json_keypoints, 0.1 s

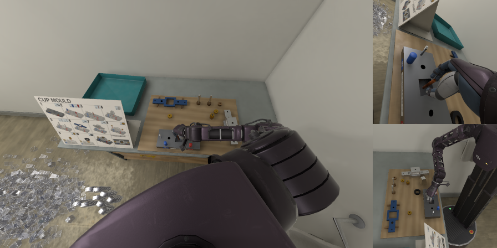R 361 -119 70, 0 4 -100, 95 31 1, 26, tips 13 22 104, 20 59 105, 5 60 105, -8 34 55, -18 33 50. Base. Head -28 62. Camera 107 -33 722, 42 -22 -88, -47 -88 0
{"arm": {"points": [360.8, -123.3, 189.5, 339.4, -125.8, 69.3, 382.7, -111.8, 69.9], "thumb": [12.9, 21.5, 104.2], "index": [19.8, 59.3, 105.4], "middle": [5.0, 60.0, 105.2], "ring": [-8.4, 33.8, 55.5], "little": [-18.4, 32.8, 50.1]}, "base": [0.0, 0.0, 0.000], "head": [-0.487, 1.082]}

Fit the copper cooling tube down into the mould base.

{"arm": {"points": [361.3, -123.4, 192.9, 340.5, -125.8, 72.7, 382.7, -112.1, 73.3], "thumb": [12.9, 21.3, 105.0], "index": [19.5, 58.2, 105.7], "middle": [5.0, 58.5, 105.2], "ring": [-8.5, 33.9, 55.8], "little": [-18.2, 32.8, 50.2]}, "base": [0.0, -0.1, 0.000]}
